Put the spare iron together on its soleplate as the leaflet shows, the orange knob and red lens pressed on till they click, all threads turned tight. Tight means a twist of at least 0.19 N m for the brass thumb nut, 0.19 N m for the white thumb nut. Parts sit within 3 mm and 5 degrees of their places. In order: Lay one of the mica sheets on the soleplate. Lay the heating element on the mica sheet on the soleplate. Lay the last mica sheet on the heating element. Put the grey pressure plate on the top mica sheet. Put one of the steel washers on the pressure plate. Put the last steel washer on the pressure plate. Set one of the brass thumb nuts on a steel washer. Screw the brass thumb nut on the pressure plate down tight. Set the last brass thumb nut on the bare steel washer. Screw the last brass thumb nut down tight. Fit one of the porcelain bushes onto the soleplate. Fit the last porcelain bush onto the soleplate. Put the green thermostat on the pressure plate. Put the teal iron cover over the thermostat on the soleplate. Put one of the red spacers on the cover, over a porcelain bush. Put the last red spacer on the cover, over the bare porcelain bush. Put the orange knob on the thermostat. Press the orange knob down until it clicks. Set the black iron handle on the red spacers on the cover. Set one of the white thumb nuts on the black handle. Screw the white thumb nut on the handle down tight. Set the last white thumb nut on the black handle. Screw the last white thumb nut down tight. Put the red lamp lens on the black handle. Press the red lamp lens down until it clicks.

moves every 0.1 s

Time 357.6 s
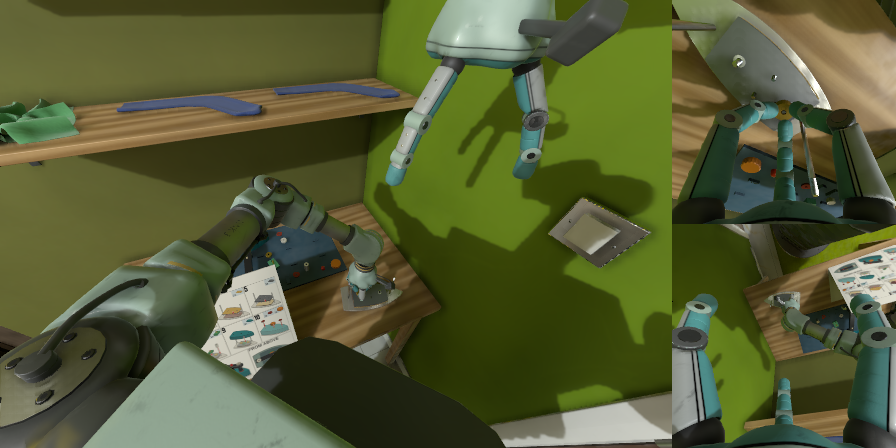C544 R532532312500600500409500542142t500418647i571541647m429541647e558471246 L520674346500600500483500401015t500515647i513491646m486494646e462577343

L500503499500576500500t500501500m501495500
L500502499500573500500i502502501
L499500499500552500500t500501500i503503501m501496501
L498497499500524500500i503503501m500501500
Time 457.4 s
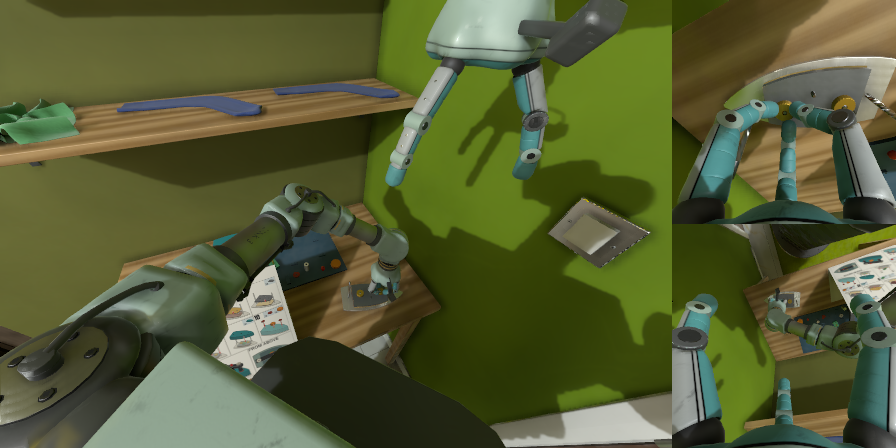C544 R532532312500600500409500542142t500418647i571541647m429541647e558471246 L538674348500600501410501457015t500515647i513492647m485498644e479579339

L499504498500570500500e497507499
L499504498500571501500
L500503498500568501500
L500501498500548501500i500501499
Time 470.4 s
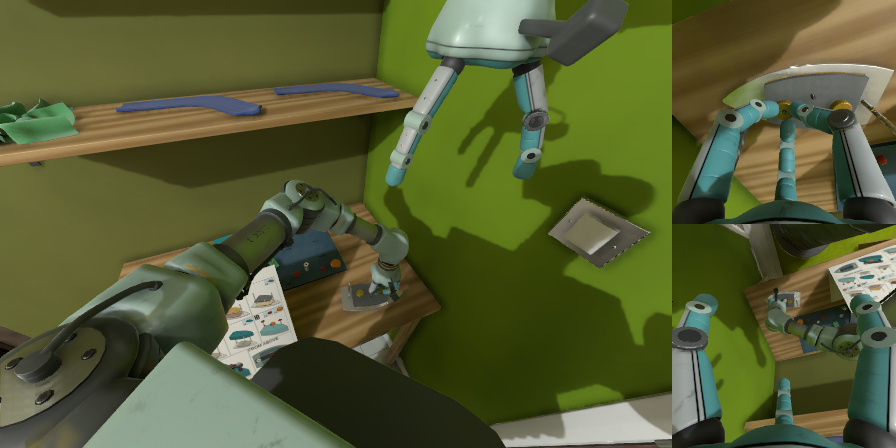C544 R532532312500600500409500542142t500418647i571541647m429541647e557471245 L538674347500600500423500437015t500515647i513493647m485496645e479578339

L500506499500516500500
L500504498500544500500
L499504497499563500500e497508498
L499504498499570500500e497508498
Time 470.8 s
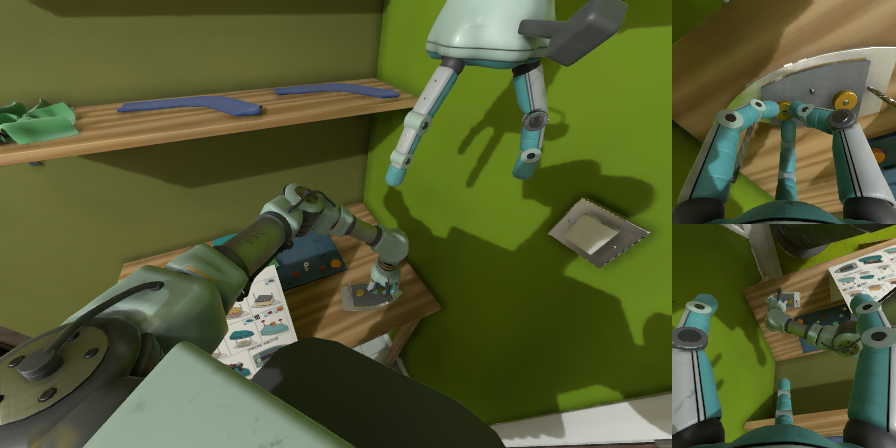C544 R532532312500600500409500542142t500418647i571541647m429541647e557471246 L538675348500600501406500466015t500515647i513493647m485498645e479580339

L499503498500571500500e498507499
L499503498500568500500
L499500498500548500500
L500498498500522500500i500499500
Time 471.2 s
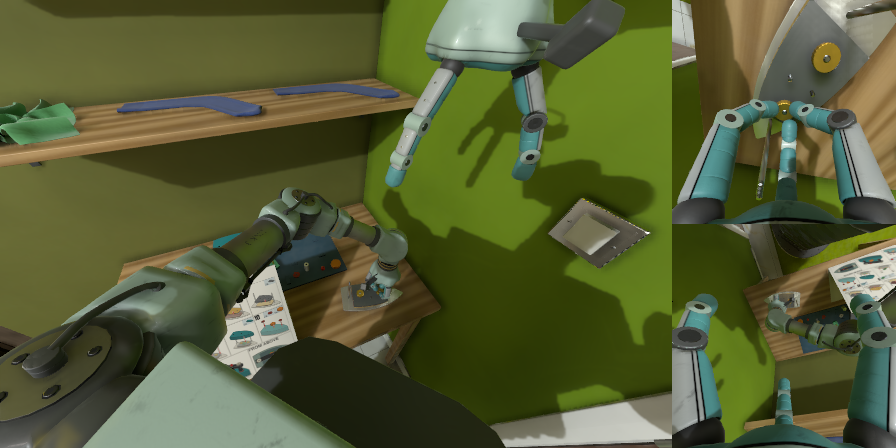C544 R532532312500600500409500542142t500418647i571541647m429541647e558471246 L538675348500600500409500541015t500515647i513493647m485499644e477582339

L500497498500485500500
L500498498500455500500
L500499498500436501500
L500500498500433501500i500501500e508491500
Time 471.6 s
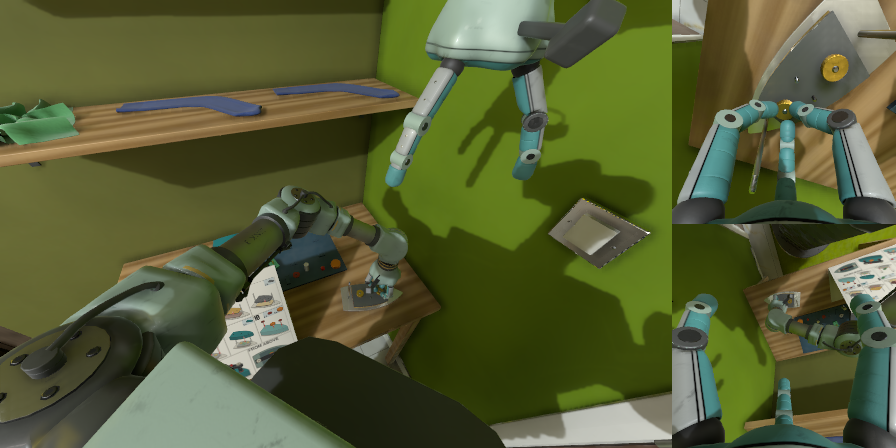C544 R532532312500600500409500542142t500418647i571541647m429541647e557471245 L538674347500600500400500506015t500515647i513492647m485496645e477580339

L500503499500451500500
L500506499500478500500
L500506499500516500500
L500504499500546500500
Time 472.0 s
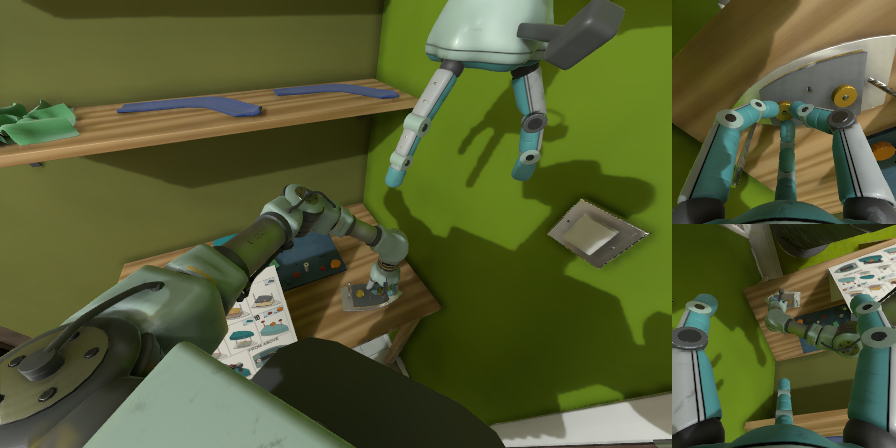C544 R532532312500600500409500542142t500418647i571541647m429541647e557471246 L538675348500600500405500470015t500515647i513493647m485497645e479580339

L499503498500566500500
L499503499500569500500e497507499
L500503498500550500500
L500503498500527500500
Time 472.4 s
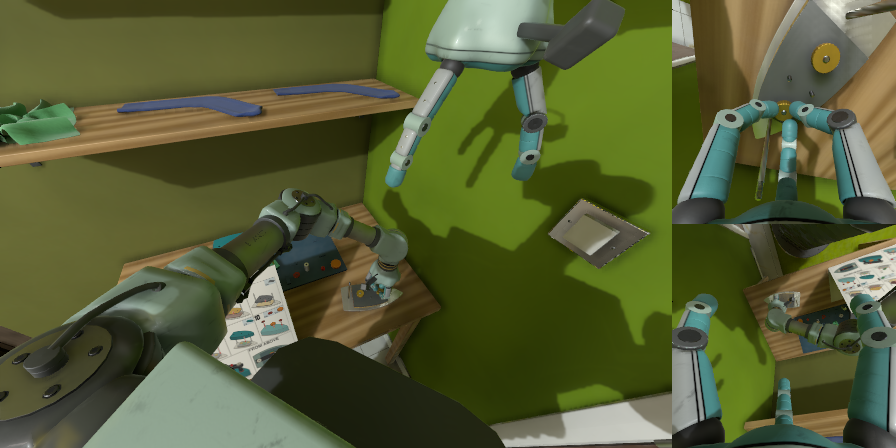C544 R532532312500600500409500542142t500418647i571541647m429541647e558471246 L538675348500600500409500541014t500515647i513493647m485500644e478582339

Li500499500
hold
hold
L500503498499498500500m499497501
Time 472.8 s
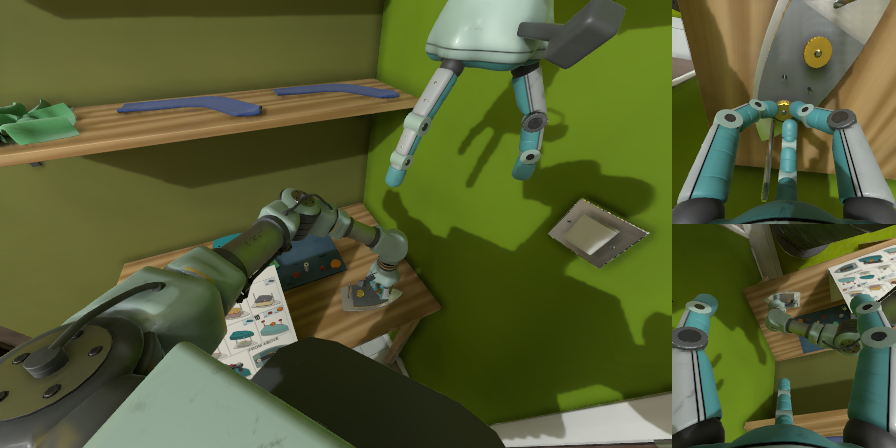C544 R532532312500600500409500542142t500418647i571541647m429541647e558471246 L538675348500600501412500548015t500515647i514492647m485500644e477582339

L500504498499492500500m500499500
L501504498500473500500t500501500i501500500m499500500
L501505498500454500500t500503500i502499500m498499500
L500506498500439501500t500504500i503498500m496498501
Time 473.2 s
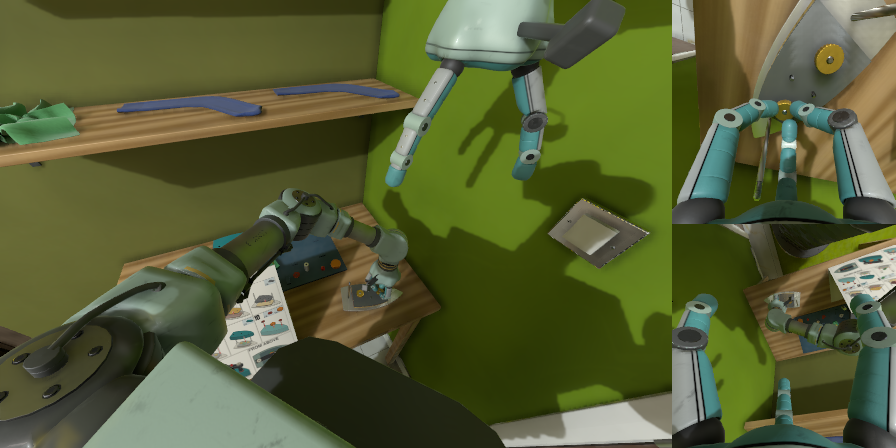C544 R532532312500600500409500542142t500418647i571541647m429541647e558471246 L538675348500600500403500523015t500517647i514493646m486500643e478582339

L500507498499434500500t500505500i504497500m494497501e508496499
L499507497499433500500t500506500i506496500m492492503
L499507497500437500500t500506500i504497500m489489505
L498506498500455500500t500503500m488488507
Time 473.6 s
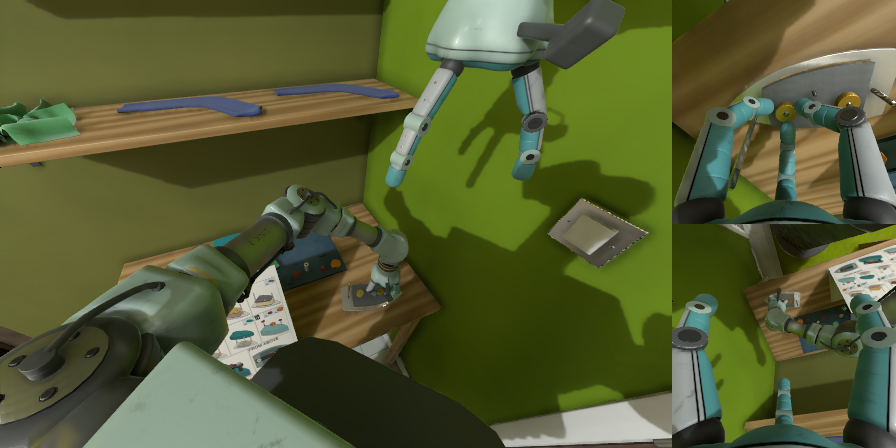C544 R532532312500600500409500542142t500418647i571541647m429541647e557471246 L538676348500600500415501448025t500523646i520489646m486496641e480580339

Lt500500501m487486508
L498506499499493500500t500499500m485485508
Lm484484509
L499507500t500499500m482483509
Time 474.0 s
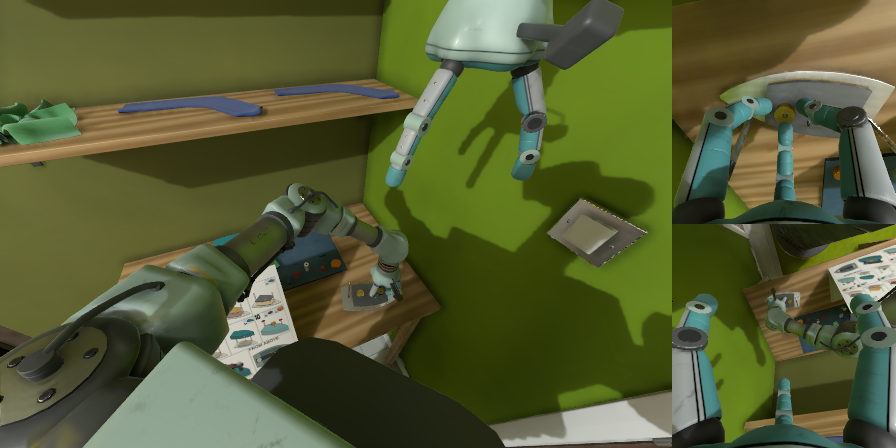C544 R532532312500600500409500542142t500418647i571541647m429541647e558471247 L538676348501600500427501431026t500524647i520488646m485493642e480579339

L499507500m481482509
Lm479482509
Lm478481509
Lm477480508
